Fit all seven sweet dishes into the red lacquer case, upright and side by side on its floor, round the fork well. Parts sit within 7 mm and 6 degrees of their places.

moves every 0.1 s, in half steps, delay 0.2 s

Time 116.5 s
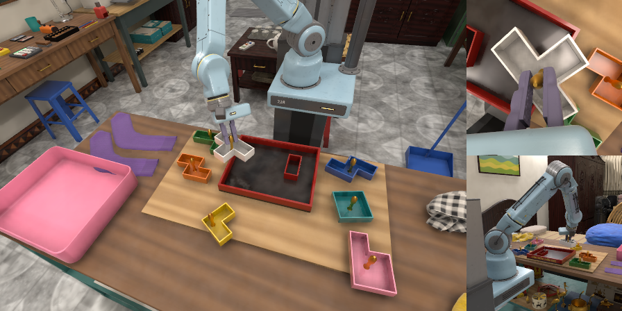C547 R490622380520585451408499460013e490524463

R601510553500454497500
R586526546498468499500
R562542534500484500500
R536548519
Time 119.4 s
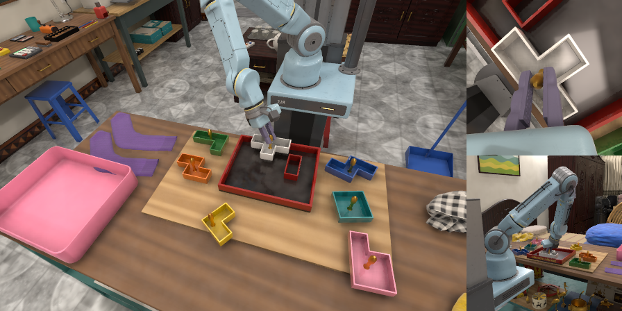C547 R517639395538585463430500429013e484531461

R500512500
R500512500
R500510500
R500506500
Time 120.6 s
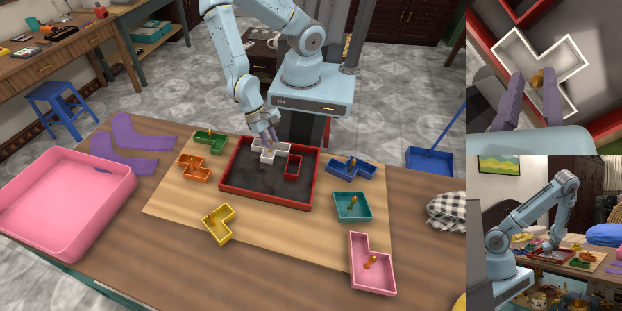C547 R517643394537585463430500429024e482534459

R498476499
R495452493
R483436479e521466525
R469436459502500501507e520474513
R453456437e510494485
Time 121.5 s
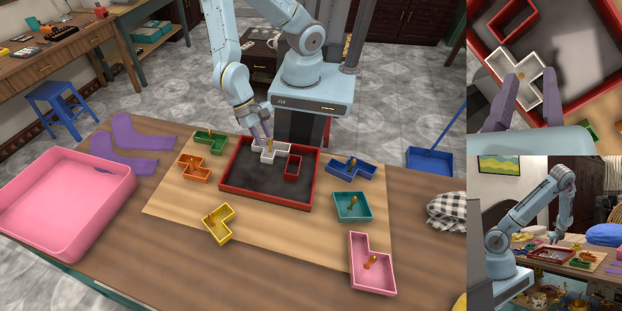C547 R507629381537586464430500428031e487529459

R433504408
R435504409502500504500
R436504410502500504500
R440504416502500504500
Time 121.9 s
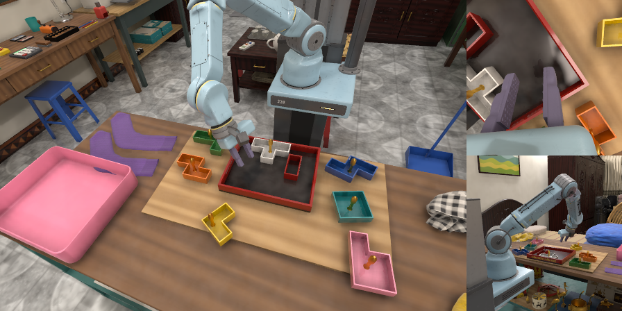C547 R493629362536587466431501428031e485539445

R442506422e502572437
R448510427500500503500e503578438
R453514434502500501500
R463518447
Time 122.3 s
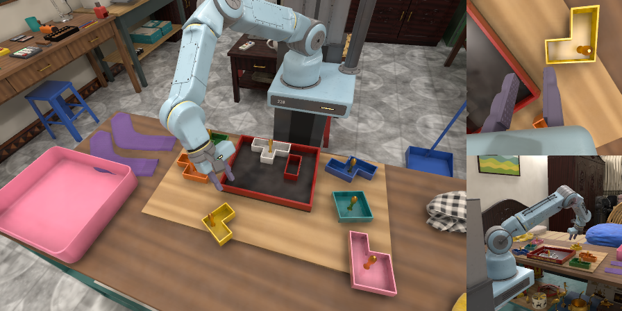C547 R480629343534588468431501428031e486553430

R473526463499500502500
R482524478
hold
hold
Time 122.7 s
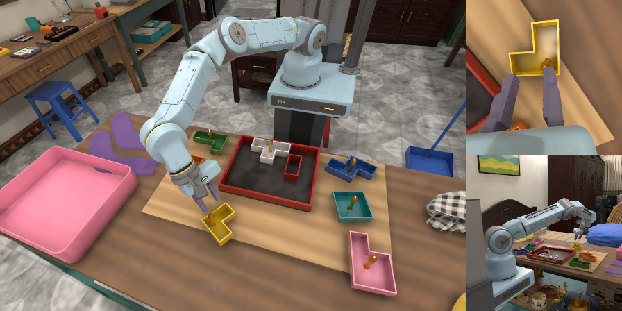C547 R472633331534589469431501427031e489569419

hold
hold
hold
R498498499
hold
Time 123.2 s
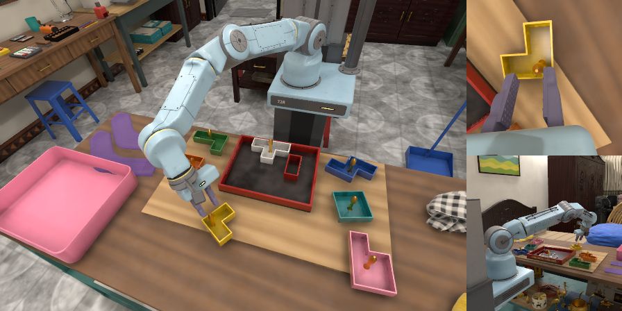C547 R471635330534589469431500427031e489572418

hold
hold
R507524498502500501500
R511544496
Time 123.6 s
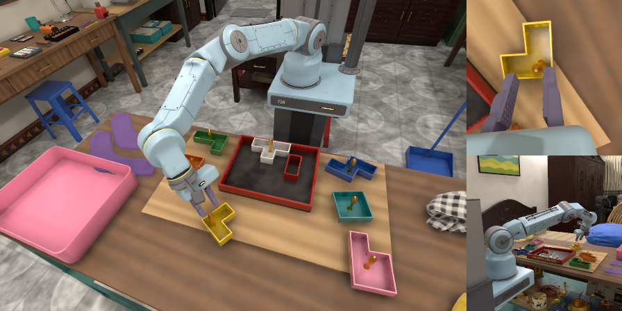C547 R471634330534589468431500427031e489572417

R510550498
R506538502500500500478
R505522504
R503508503
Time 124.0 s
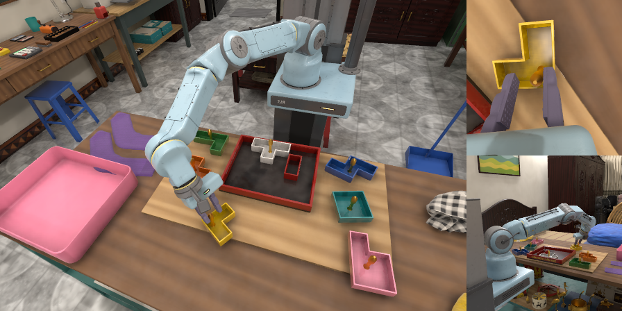C547 R472643330533589469431500427031e489575416

hold
hold
hold
R500500500500500500495
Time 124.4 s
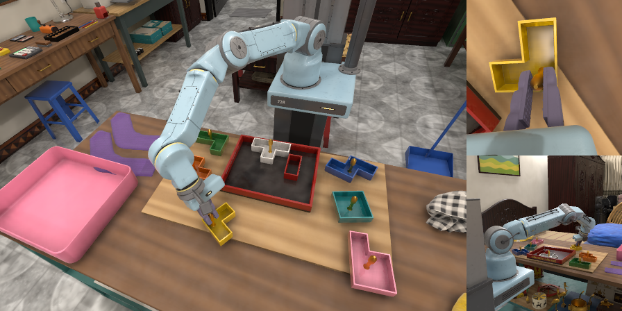C547 R473645330533589469431500427013e489575417

hold
hold
R500468500
R503438503500498500500
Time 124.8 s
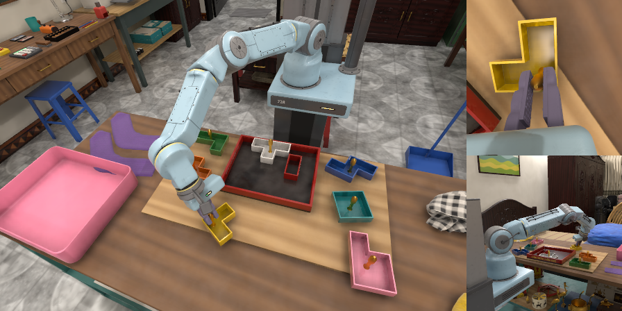C547 R473645330533589469431500427013e489575417

R522426515500482500500
R540440530500462500500
R551460536500444500500e500472513
R554482538500432500500
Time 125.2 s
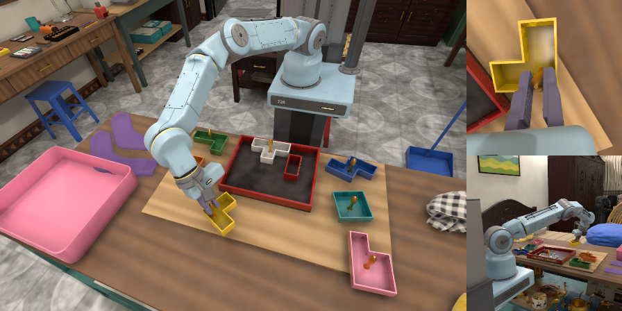C547 R476633332536589472438500421013e490568418

R552498537500426500500
R555498537500424500500
R556500539500424500500
R553502540500426500500
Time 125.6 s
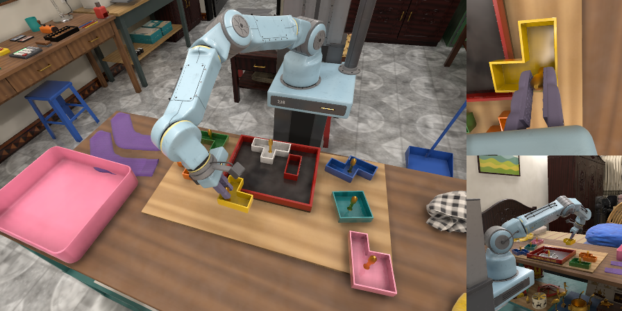C547 R487629341544589493484500401013e491564419

R551500541500426500500
R550500540500424500500e520484491
R551502541500424500500e520482491
R551502541500424500500e525476492
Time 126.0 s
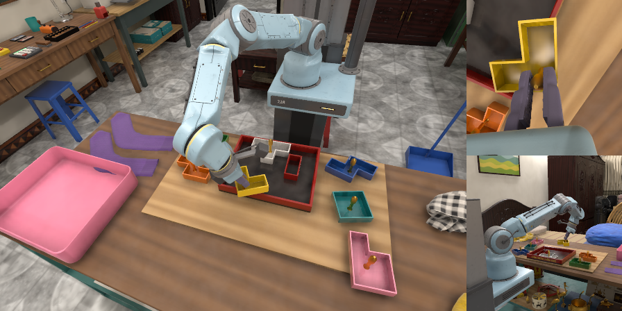C547 R498629349542589517538499407013e495561417

R550500543500424500500e528470494
R549498542502424501500e528468494
R547498540500426503500
R546500539500428500500
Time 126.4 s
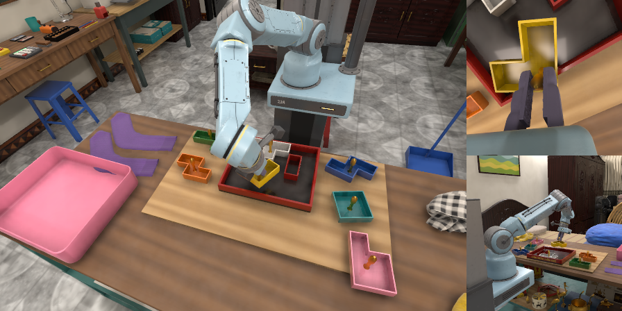C547 R509629358526589537582499443013e500556415

R544500541500426500500
R543498539500428500500
R543498539499428502500e527464508
R544498538499428502500e527466508
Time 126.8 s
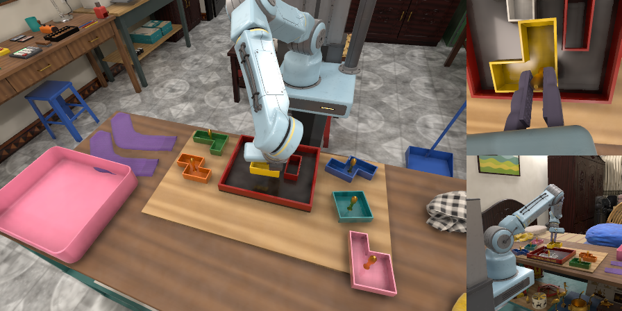C547 R519629367503589545600500494013e506548415

R544498538500426500500e528464510
R542498537500426500500e528464510
R542500537500428500500
R544500535500426500500
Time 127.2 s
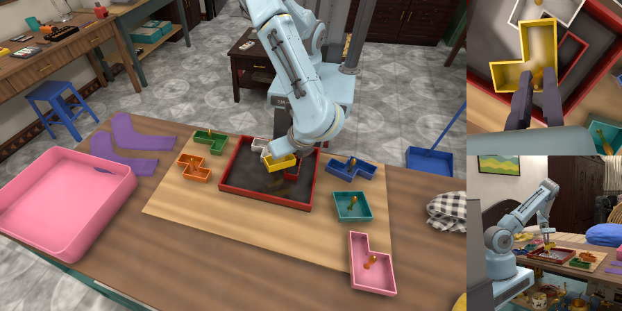C547 R528629375479589540588500547013e512540417

R542498534499428502500
R544500535499428502500e524468514
R548504539500434500500
R548510539500444500500
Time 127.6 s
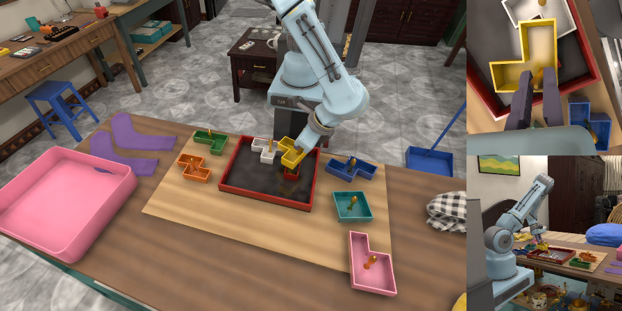C547 R537629383460589523550500587013e518532420

R542518531498466499500
R529524521498486499500
R512518510
hold
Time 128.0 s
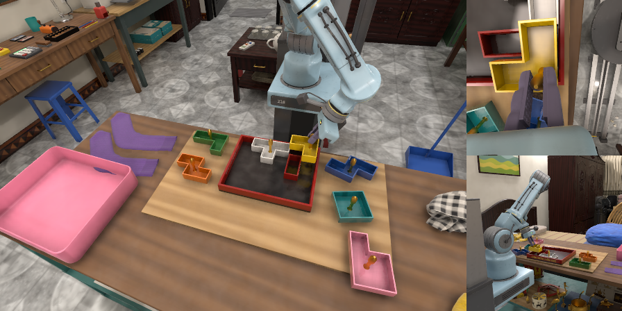C547 R546632390455589507517501598013e523528421

hold
hold
hold
R497502497502502501500
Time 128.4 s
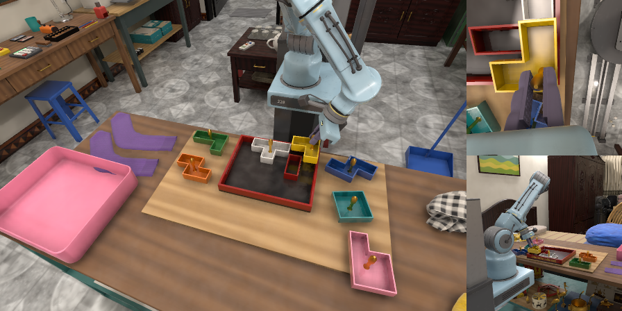C547 R547634391455589507517501599013e524529419

R494504495
R495508496
R497508497500502500500
R498508499
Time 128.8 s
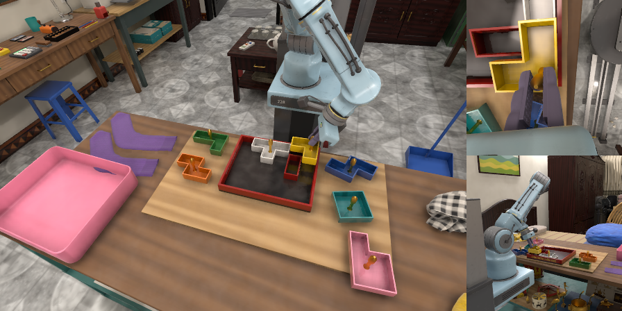C547 R546635390455589508518500598013e524530419

R500508500
R500510500
R500510500
R500510500
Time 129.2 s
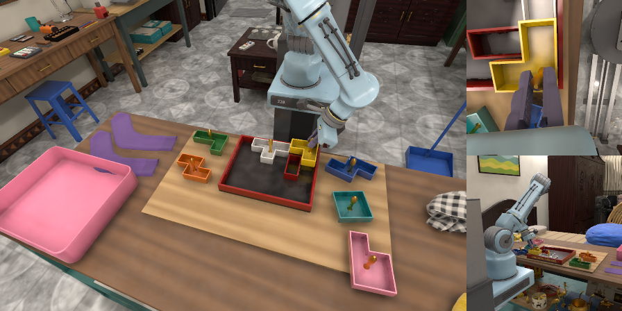C547 R546637390455589509519500598013e524532417

R500510500e493512492
R500510500
R500510500
R502510501
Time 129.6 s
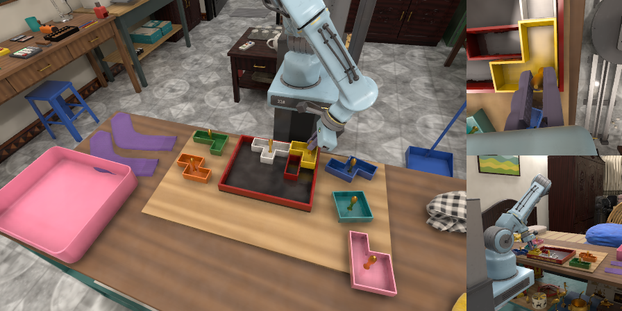C547 R546639390455589509519500598013e523534416

R500510500
R500510500
R500510500
hold
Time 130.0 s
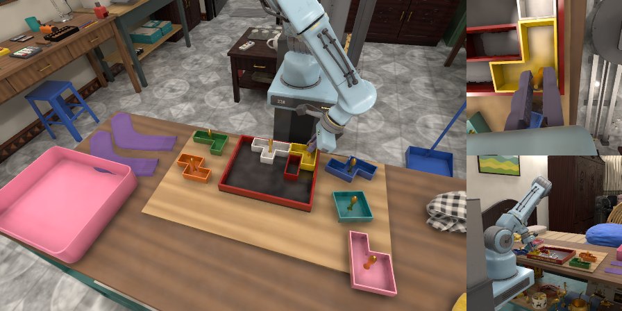C547 R546641390455589509519500598013e523535414

hold
hold
R500500500500500500511
hold
hold
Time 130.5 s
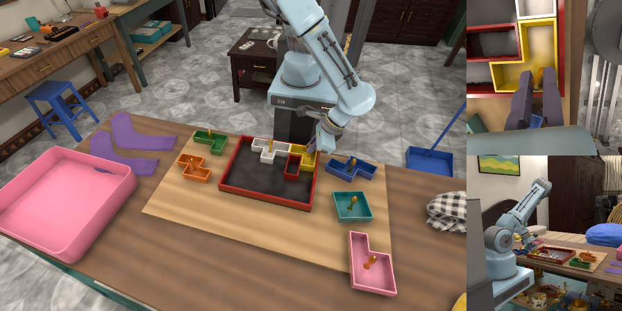C547 R546642390455589509519500598013e523536414

hold
hold
hold
R500474503
R505446504500498500500
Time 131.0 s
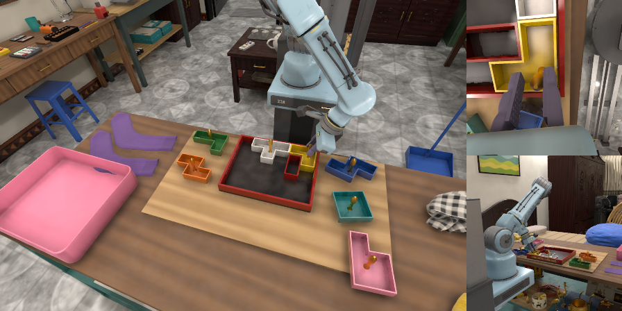C547 R546642390455589509519500598024e523536414

R518432497499480502500
R534440483500460503507e527458530
R548460475500442503500e533474513
R556482468500432503500e537486499
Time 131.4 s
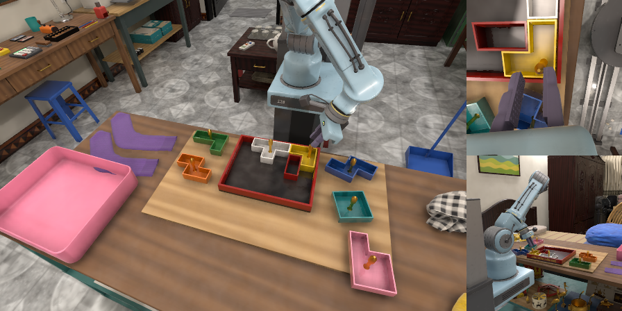C547 R549632389454589504509500600024e525529419

R562498465497428503500e536494490
R563504466497426503500e530500488
R562510468499426502500
R555518470499432502500
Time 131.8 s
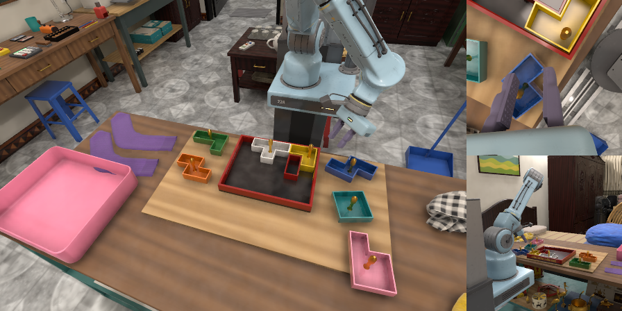C547 R561628382456587480459500591031e533525420

R544528477497444500500
R530534485497462500500
R515524491498480499500
R505508497
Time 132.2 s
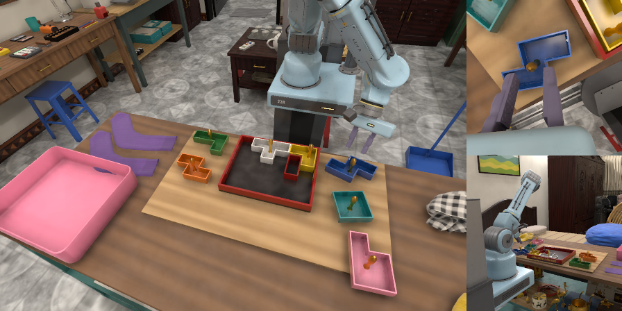C547 R572633376468587462423500564031e537527416

R500500500500500500500
hold
R498504499
R492520491e491520485
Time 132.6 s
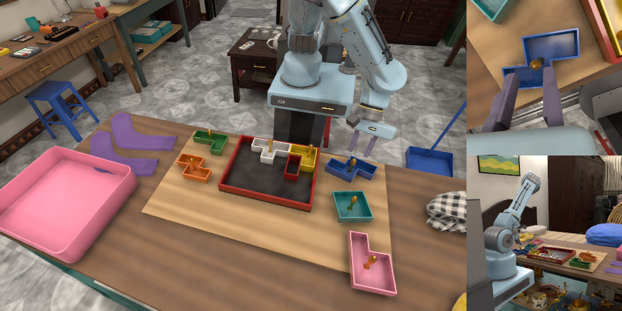C547 R573635376470587460419500559031e538529414

R488540483e490536471
R494546482e497540469
R502538491500500500478
R505522497
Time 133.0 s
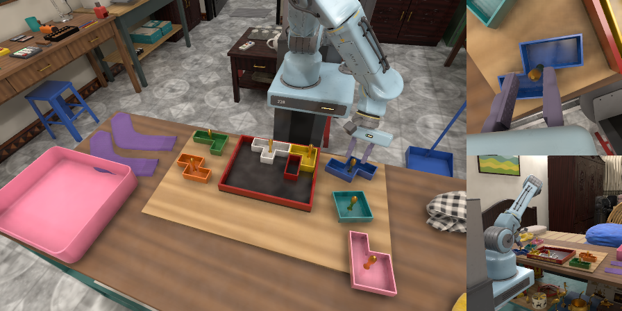C547 R572640373470587460419500559031e537533411

R503508497
hold
hold
R500476500
